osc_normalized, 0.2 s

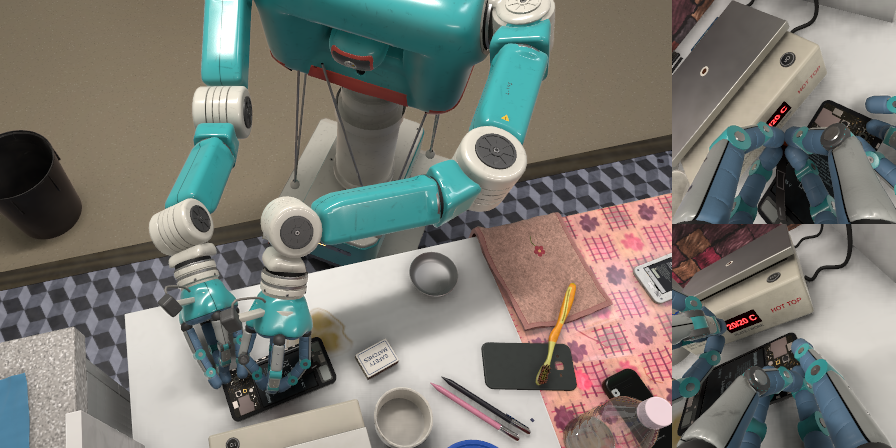R 767 58 785, 68 64 -36, -3 -47 -88, 0, tips 0 12 114, 18 0 131, 0 18 131, -18 0 131. L 766 131 819, 75 17 -64, 36 -92 17, 8, tips 0 10 121, 9 0 120, 0 -11 121, -11 0 122. Camera 914 276 1579, -46 -18 -87, -38 93 1

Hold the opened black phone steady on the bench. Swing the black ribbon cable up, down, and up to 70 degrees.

[0.000, 0.000, 0.000, 0.000, 0.000, 0.000, 1.00, 0.000, -0.010, 0.002, 0.000, 0.000, 0.000, 0.000, 0.008, -0.011, 0.000, 0.000, 0.000, -0.020, 0.013, 0.024, -0.022, -0.022, 0.000, 0.94, 0.000, 0.000, 0.000, 0.000, 0.000, 0.000, 0.000, 0.000, 0.000, 0.000, 0.000, 0.000]
